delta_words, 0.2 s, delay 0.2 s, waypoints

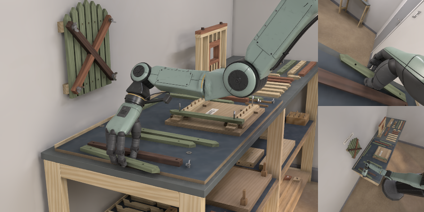R -109 549 1250, 0 100 0, -59 0 -80, 37, tips 20 28 149, 31 84 150, 8 84 150, -13 48 80. Base. Camera 580, -1 29 96, 100 2 0

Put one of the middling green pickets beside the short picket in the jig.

R down 1 cw 1 close 10t500503499i500495500m500495500r500500500 B500500500
